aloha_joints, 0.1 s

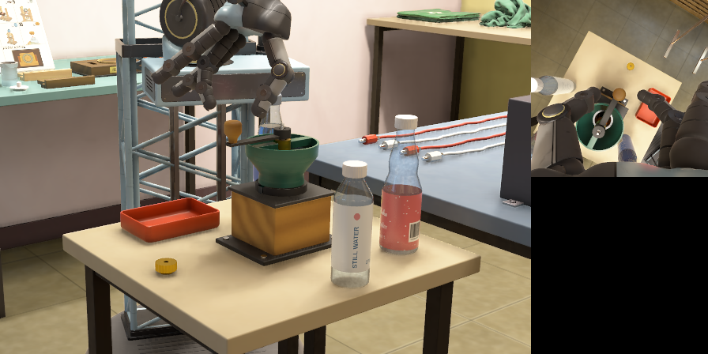R joints -41 29 -53 111 10 31 122, 735 -89 1069, 30 -33 -90, -69 -73 3, 63, tips 0 -45 176, 30 125 157, 0 42 178, -30 122 159. Torso joints 494. Camera 2004 -420 1318, -92 28 -27, 28 96 1
[-0.724, 0.514, -0.923, 1.931, 0.178, 0.536, 2.124, 0.42, 0.000, -0.045, 0.176, 0.030, 0.125, 0.157, 0.000, 0.042, 0.178, -0.030, 0.122, 0.159, 0.494]

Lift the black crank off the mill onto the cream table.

[-0.716, 0.523, -0.913, 1.935, 0.185, 0.524, 2.121, 0.39, 0.000, -0.042, 0.176, 0.030, 0.126, 0.157, 0.000, 0.039, 0.178, -0.030, 0.124, 0.157, 0.494]
